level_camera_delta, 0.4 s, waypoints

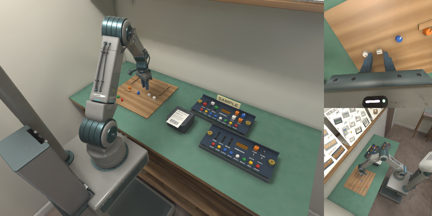R -152 720 956, -1 100 -1, -64 0 77, 27. Base. Camera 820, -4 69 72, 100 6 0

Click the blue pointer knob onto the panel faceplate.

R442529548500482500500 B500500500
